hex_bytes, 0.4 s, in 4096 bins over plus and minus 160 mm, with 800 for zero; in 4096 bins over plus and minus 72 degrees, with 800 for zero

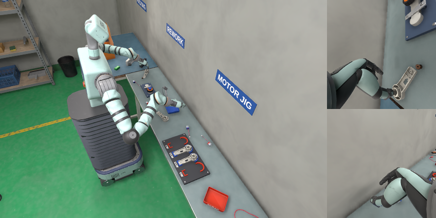R 123 919 989, 46 62 64, 81 0 -58, 23, tips 13 15 104, 13 64 105, 6 36 62. L -169 993 1550, 8 91 42, -98 0 19, 29, tips 13 -11 104, 13 -68 105, 5 -37 62. Base. Camera 1080, 0 70 71, 100 0 0

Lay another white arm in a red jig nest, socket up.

800800800800800800B828008008008008008008008008008067FE83B800800800A40800800800800800800800800800800800800
